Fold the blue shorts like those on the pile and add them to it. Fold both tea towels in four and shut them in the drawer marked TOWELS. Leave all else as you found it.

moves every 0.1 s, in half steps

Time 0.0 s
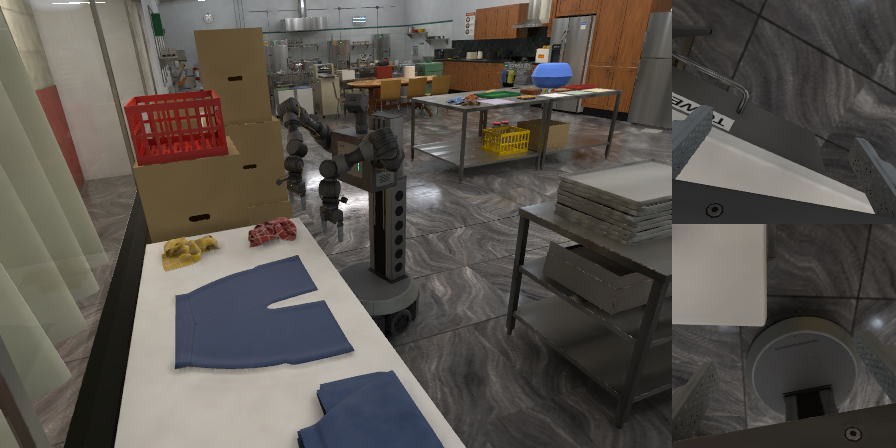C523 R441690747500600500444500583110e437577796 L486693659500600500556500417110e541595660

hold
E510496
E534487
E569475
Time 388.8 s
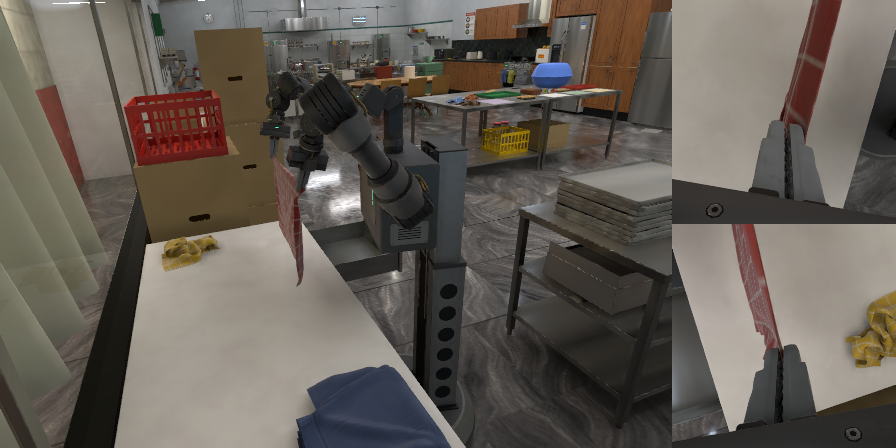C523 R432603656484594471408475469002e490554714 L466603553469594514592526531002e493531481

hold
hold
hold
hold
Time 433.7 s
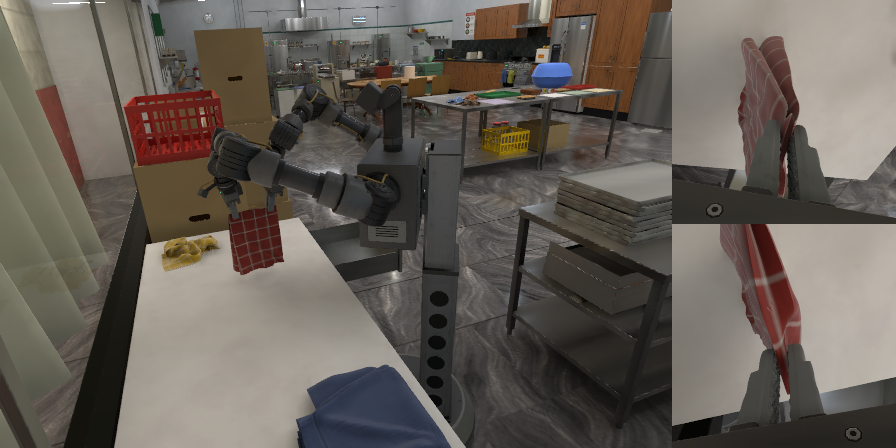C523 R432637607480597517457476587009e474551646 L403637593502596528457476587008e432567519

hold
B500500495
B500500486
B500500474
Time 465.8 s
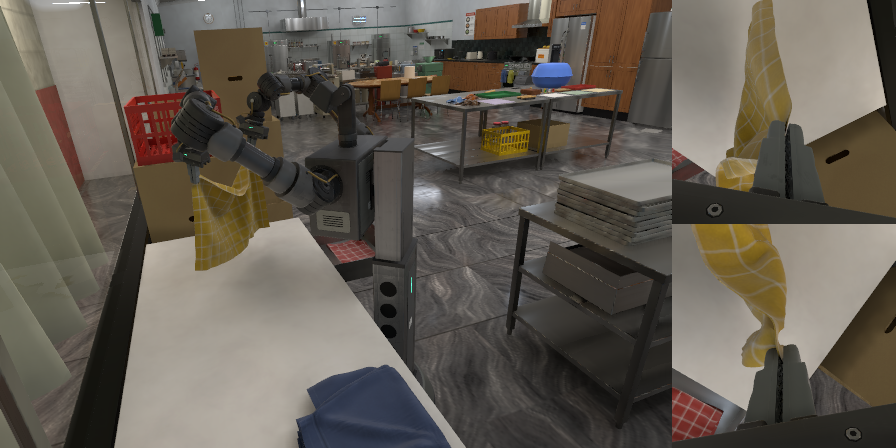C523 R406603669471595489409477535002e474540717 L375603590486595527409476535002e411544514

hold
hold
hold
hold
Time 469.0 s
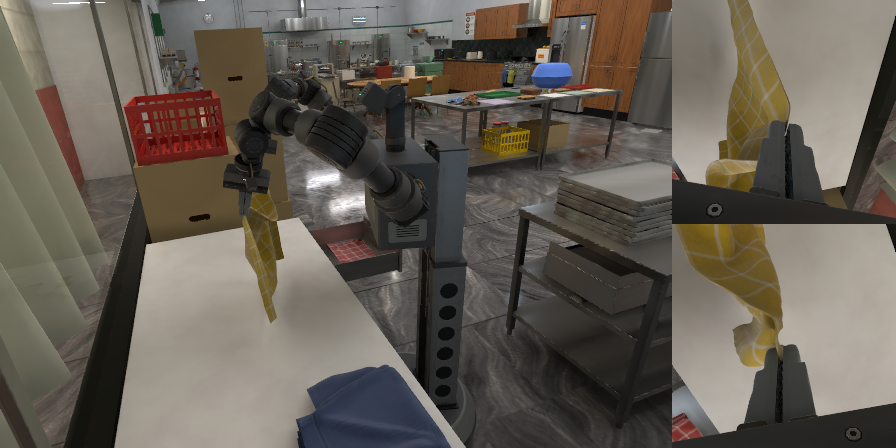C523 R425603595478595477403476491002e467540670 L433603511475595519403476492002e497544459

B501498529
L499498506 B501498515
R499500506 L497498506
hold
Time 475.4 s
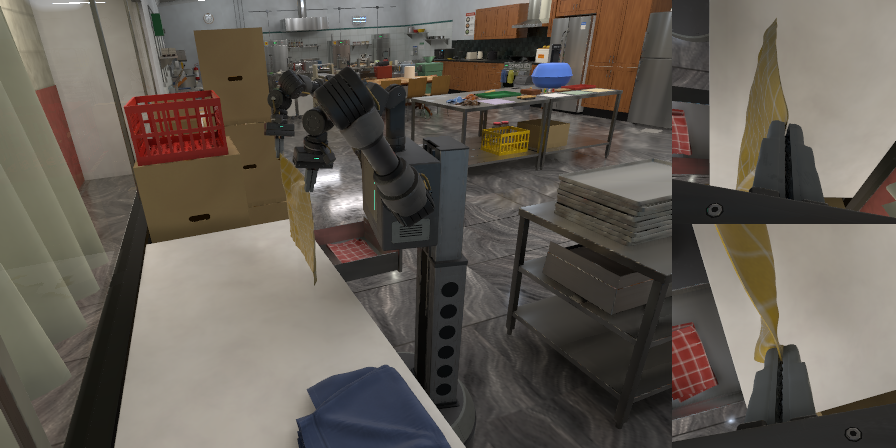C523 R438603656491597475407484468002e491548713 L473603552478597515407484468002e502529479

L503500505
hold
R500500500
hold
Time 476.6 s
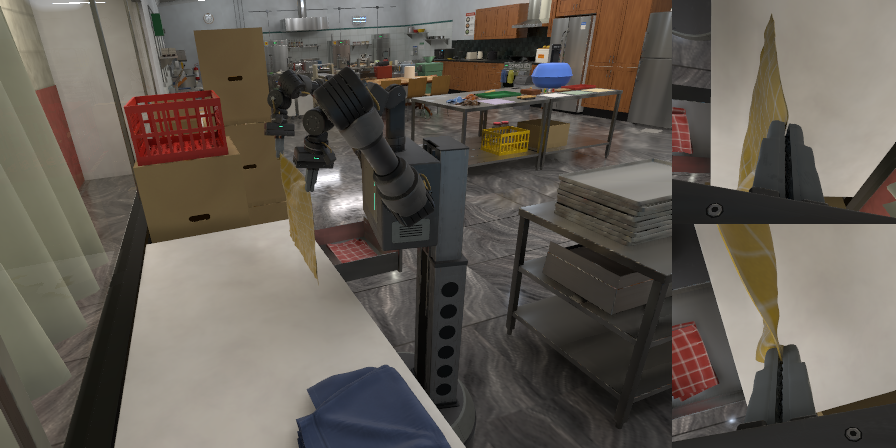C523 R438603657492597475406484468002e491549713 L473603553479597515407484468002e501529479

hold
hold
hold
hold
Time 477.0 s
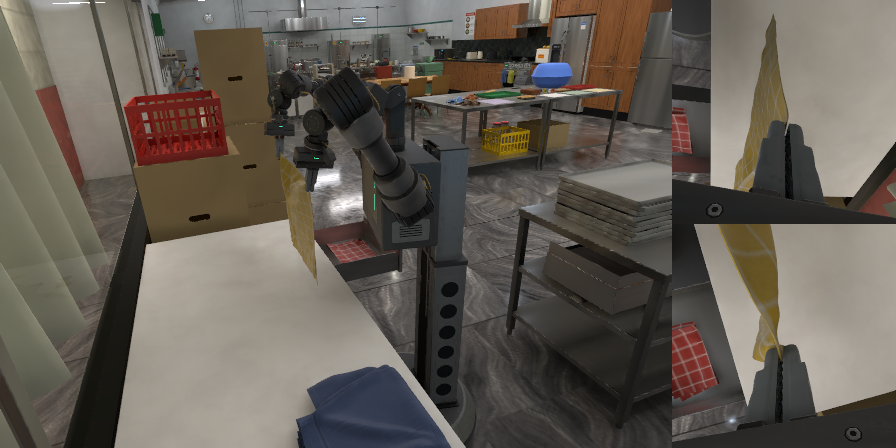C523 R438603657492597475406484468002e491549713 L473603552479597515407484468002e501529479

hold
hold
hold
hold
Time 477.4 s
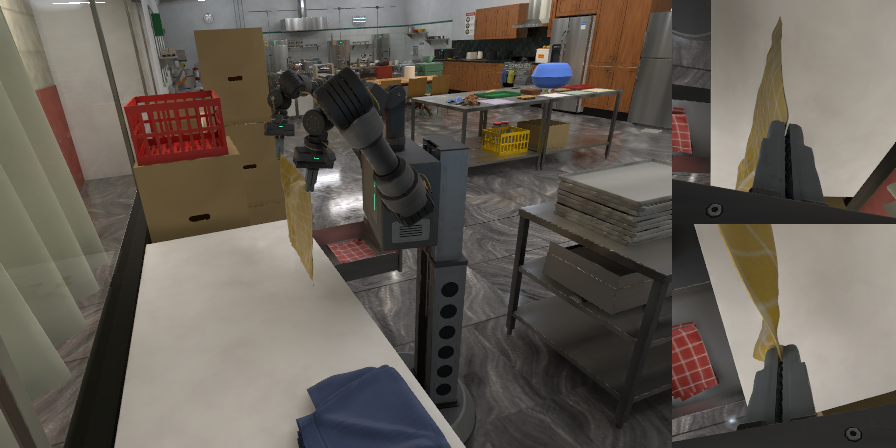C523 R438603657492597475406484468002e491549713 L473603552479597515407484468002e501529479

hold
hold
hold
hold
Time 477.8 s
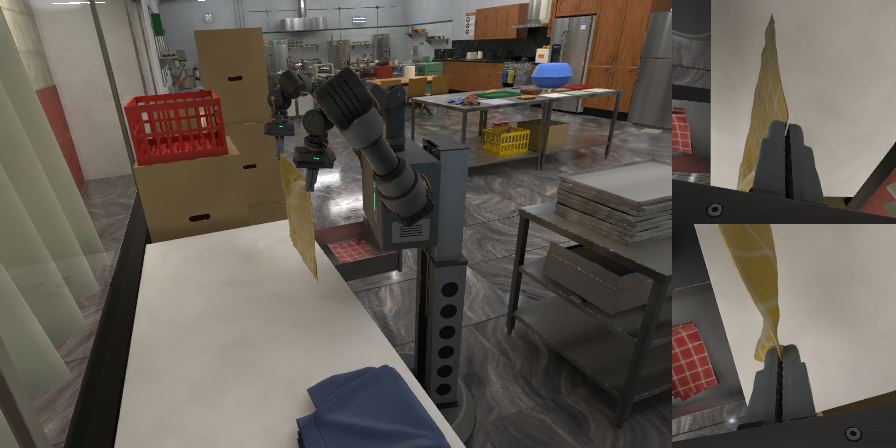C523 R438603657492597475406484468002e491549713 L473603553479597515407484468002e501529479

hold
hold
hold
hold
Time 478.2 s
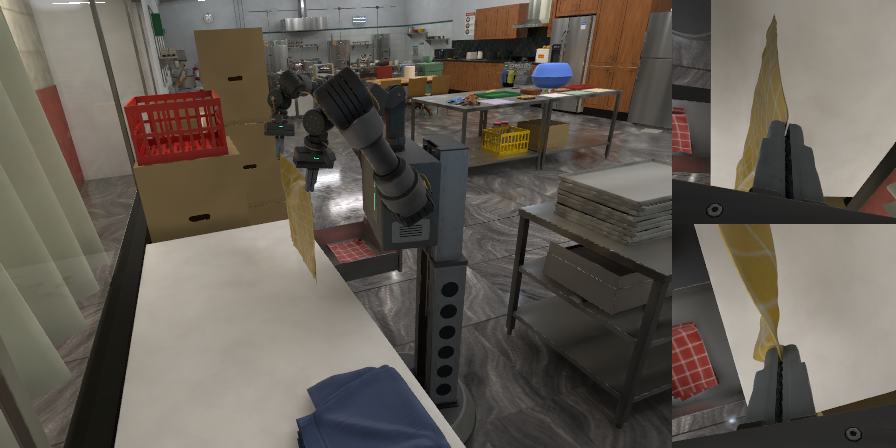C523 R438603657492597475406484468002e491549713 L473603552479597515407484468002e501529479

hold
hold
hold
hold
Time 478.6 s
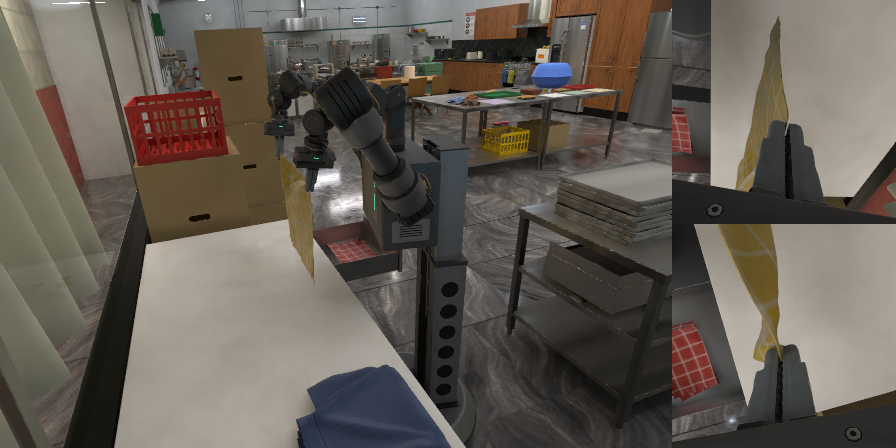C523 R438603657492597475406484468002e491549713 L473603552479597515407484468002e501529479

hold
hold
hold
hold
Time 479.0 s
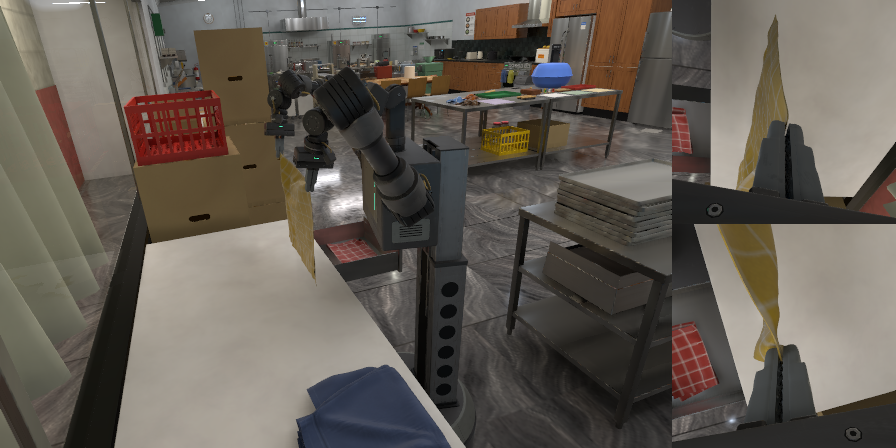C523 R438603657492597475406484468002e491549713 L473603552479597515407484468002e501529479

hold
hold
hold
R507506507 L511506496500500498500
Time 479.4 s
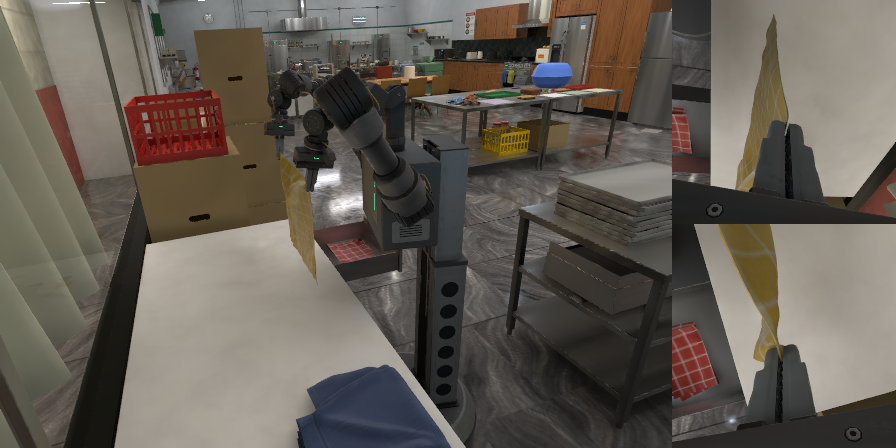C523 R438603657492597475407484468002e491549713 L473603552479597515407484468002e501529479

R513512515500500498500 L520512494
R511520516 L518522491500500498500
R500528512 L507528493
R474544499499500504500e485518505 L478544488498500502500
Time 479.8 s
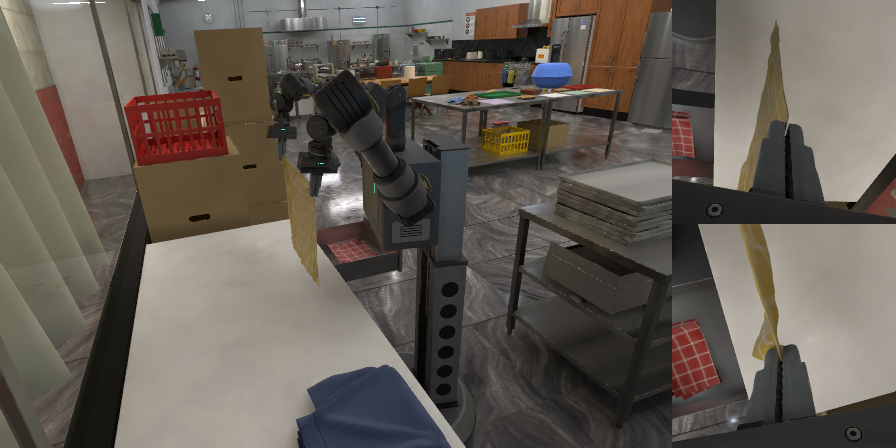C523 R439607659493597475406485468002e492551716 L476608551479597515406485468002e501530478

R448556486498500508500e472520499 L449554482496500507500
R427560475498500510500e457520490 L427560475496500509500
R418560472496500509500e449522482 L418560472498500512500e455534499
R412556468496500509500e444520475 L412558468498500510500e454540495
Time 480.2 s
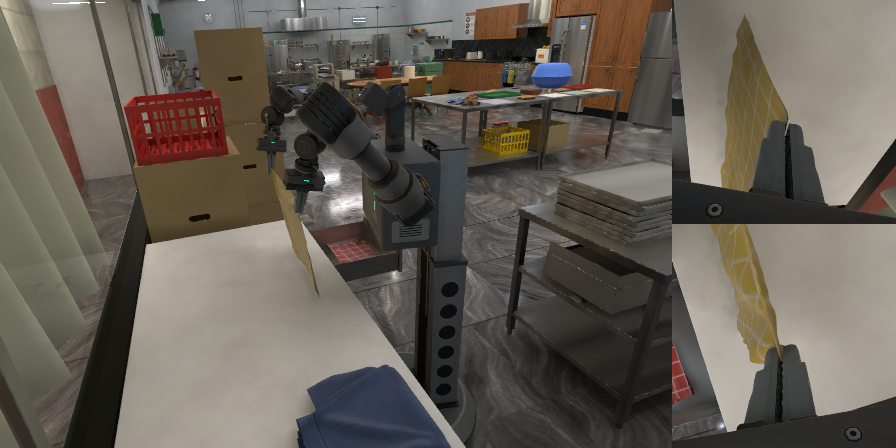C523 R426619655488596474407479468002e484555714 L462619546474596513407479469002e492536478

R410554468496500509500e441518468 L410554468498500510500
R408552470498500508500 L410552468
R410554470498500508500 L410554468497498505500
R412558470 L412558470
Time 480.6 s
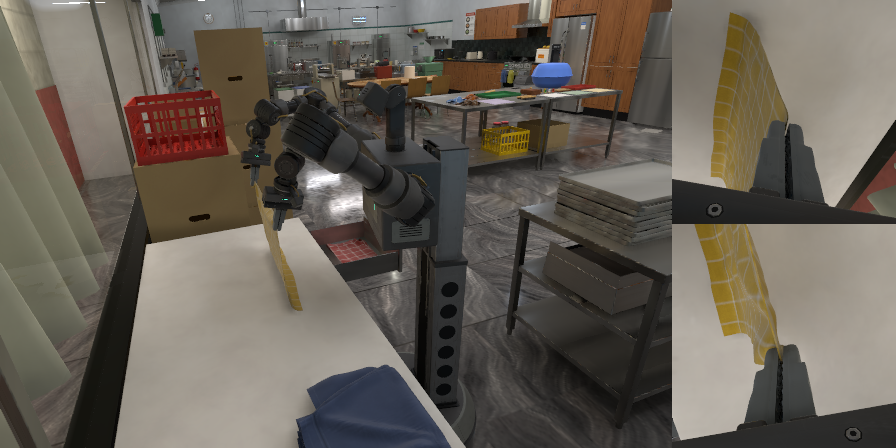C523 R409630649483595473408475469002e472559706 L445630540471595512408475469002e483545476

R414562471 L414560471499500504500
R416564473 L418562472
R418562472e433546448 L418564470e467554491
R418562470e437548445 L418564472
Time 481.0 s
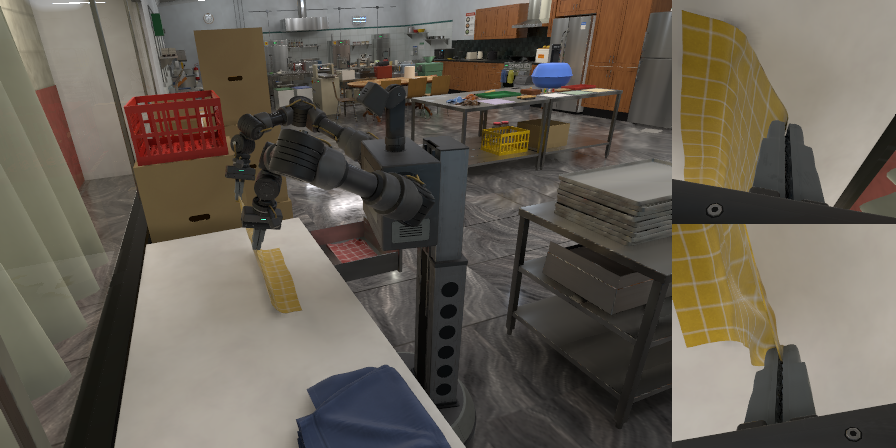C523 R392642644483595472409475469002e459565697 L429642535470595512408475469002e475557474

R418562472 L418562474
R416562473499500504500 L416560473499498504500
R416562471499500506500 L416560471499498506500
R416562471499500506500 L416560471499500506500
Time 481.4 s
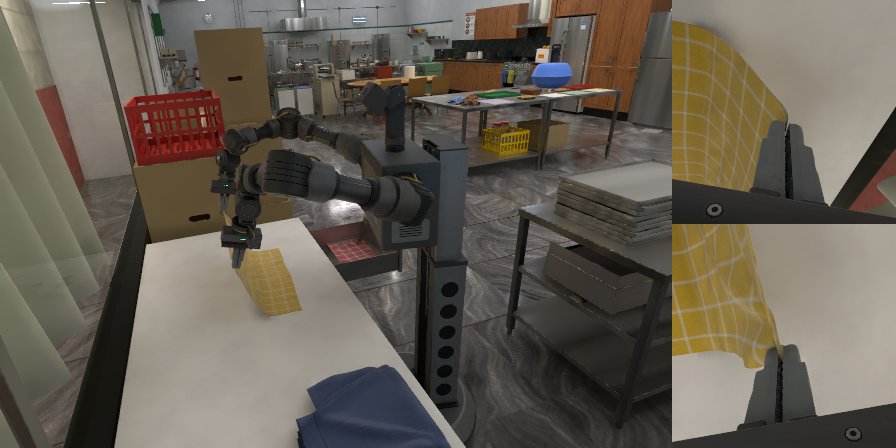C523 R376654638482594472409473469002e448575684 L413655530468594511409473469002e468567474

R416560471499502506500 L418560472499500506500
R425552475499502506500 L423552475499500506500e475544513
R435544477499500506500 L435544477e481532515
R452530484 L452530484499500504500
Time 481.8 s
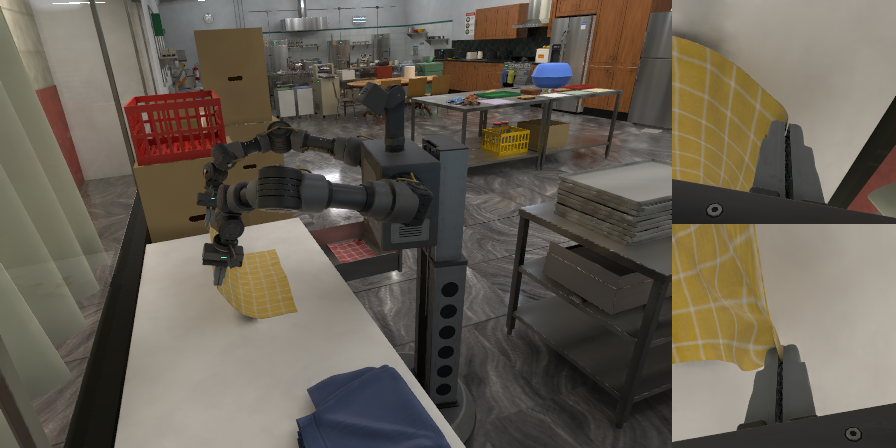C523 R362664634479593471410470469002e440585669 L399665525466594510409471469002e463576477

R467522489 L467520489499500504500
R483510495 L483510495
R495504497500500502500
hold
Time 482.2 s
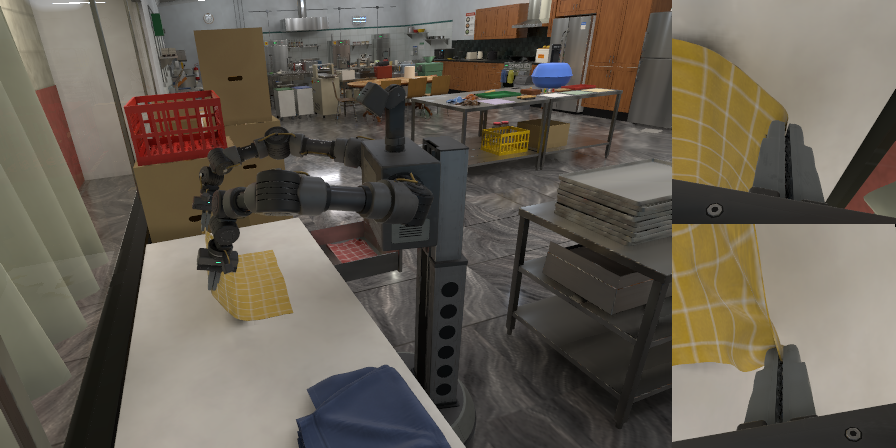C523 R359667632478593471410469469002e438590663 L396667524465593510410470470002e462579478

hold
R500498500
hold
hold
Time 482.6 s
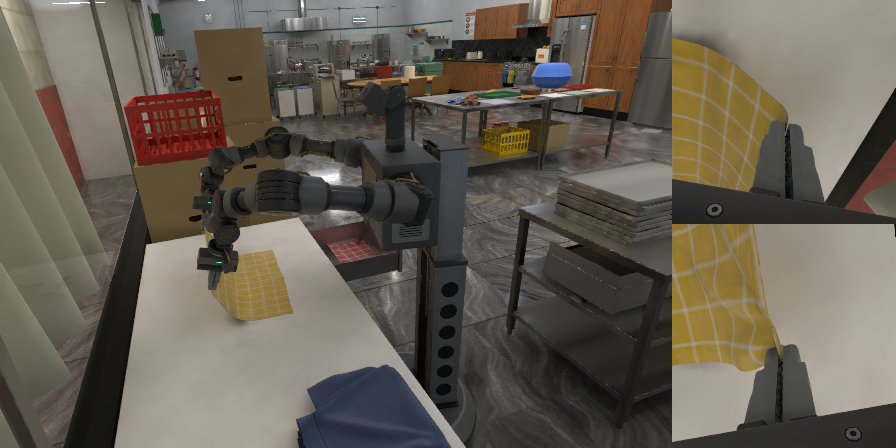C523 R359667632478593471410469469002e438590663 L396667524465593510410469470002e462579478

hold
L500498500
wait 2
R537502511500502502500 L531500508500500502500
R571502520e537468613 L564502517499502504500
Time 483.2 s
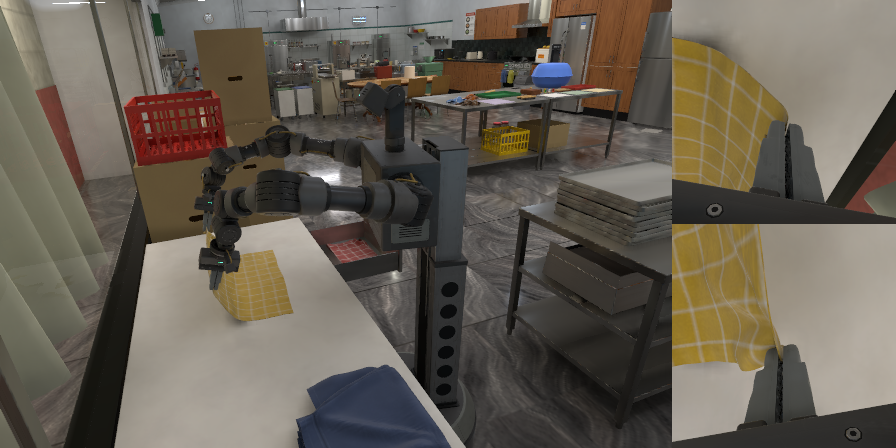C523 R363667633477593472410469470002e439589666 L399667524465593510410469470002e462578477

R596498529497502505500e547468634 L585502523499502506500
R599498528497502505500e549476614 L587500525499504506500
R593506524497504505500 L581508522499504506500
R589516522497502506500 L576516519497504506500
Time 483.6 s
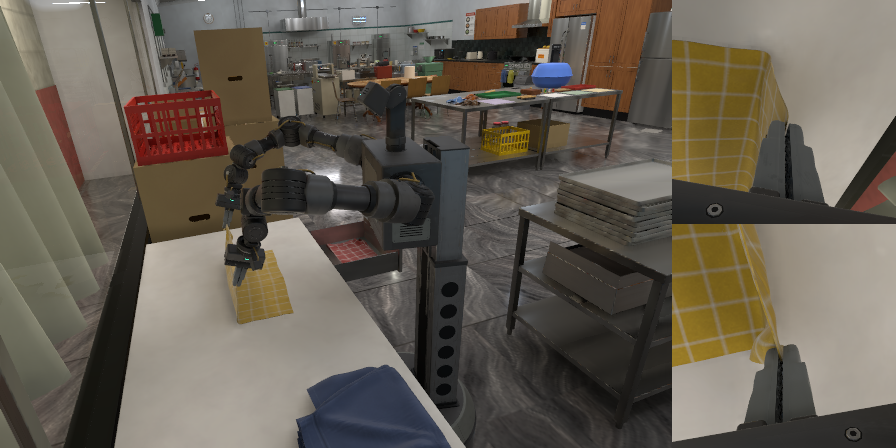C523 R381668639473592471411465472002e448584690 L415668529460591510411464472002e465577473

R588526521496502509500 L574528519496502507500
R587536523495502513500 L573536521496502511500e487514516
R585548523495502513500 L574546519495502513500e481518525
R579552522495502513500 L570550518495504513500
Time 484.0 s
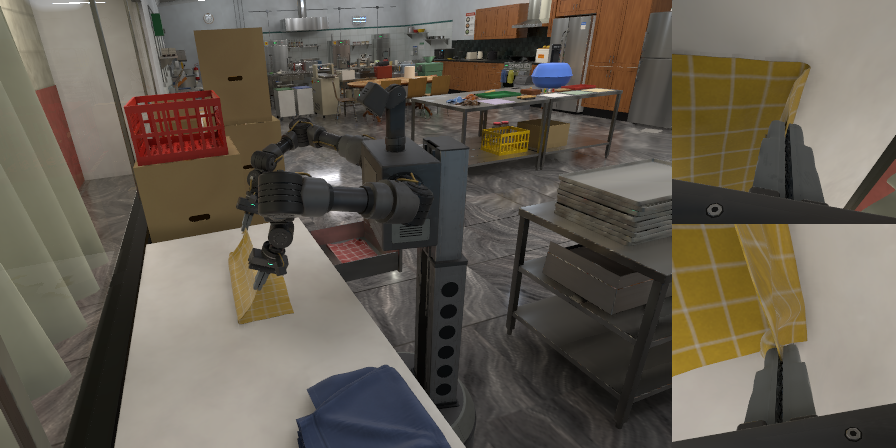C523 R398675643465588469414457475002e458589707 L430675533454588508413457475002e463579475

R570554518495502513500 L560554514495504513500
R564554515495502513500 L555556513495502513500
R558554514495502513500e539540542 L549556512495502513500
R555556513495502513500e537554540 L545556509495502513500
